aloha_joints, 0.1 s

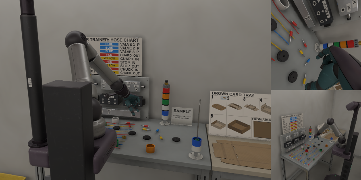R joints -35 37 -46 113 -16 4 13, 546 -102 167, -6 -47 -88, 100 -6 -4, 52, tips 15 1 125, 15 92 126, 7 44 74, -10 41 66, -21 39 59. Torso joints 761. Base. Camera -801 -381 641, 95 20 -24, 21 -98 1
[-0.618, 0.649, -0.806, 1.976, -0.271, 0.062, 0.219, 0.55, 0.015, 0.001, 0.125, 0.015, 0.092, 0.126, 0.007, 0.044, 0.074, -0.010, 0.041, 0.066, -0.021, 0.039, 0.059, 0.761, 0.000, 0.000, 0.000]

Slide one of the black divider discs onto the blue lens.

[-0.522, 0.669, -0.765, 1.941, -0.213, 0.112, 0.190, 0.55, 0.015, 0.001, 0.124, 0.015, 0.093, 0.126, 0.007, 0.044, 0.073, -0.010, 0.041, 0.065, -0.021, 0.039, 0.060, 0.761, 0.000, 0.000, 0.000]
